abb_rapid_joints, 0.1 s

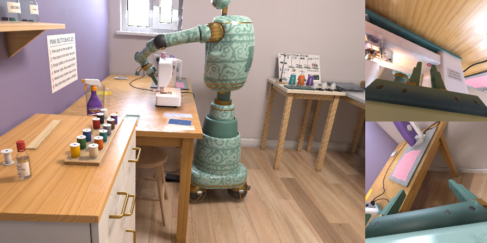R joints -42 64 -44 128 83 88 123, 184 -348 833, 84 -23 -49, -45 -80 -40, 110. L joints 83 31 -106 69 -86 89 41, 460 164 872, -42 -33 -85, 63 -78 -1, 23. Torso joints 365. Base. Camera -426 1952 1278, 33 -89 -33, -93 -37 6
T_ROB_R: MoveAbsJ [-42.4,63.7,-43.8,127.6,83.2,87.6,123.0], vmax, fine, tool0;
T_ROB_R: g_MoveTo 110.0;
T_ROB_L: MoveAbsJ [82.8,30.8,-106.4,68.7,-85.9,88.6,41.2], vmax, fine, tool0;
T_ROB_L: g_MoveTo 23.2;
Set_torso [364.6];
Set_base [0.0,0.0,0.0];

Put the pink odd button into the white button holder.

T_ROB_L: MoveAbsJ [82.4,30.7,-106.3,68.5,-85.6,88.6,41.0], vmax, fine, tool0;
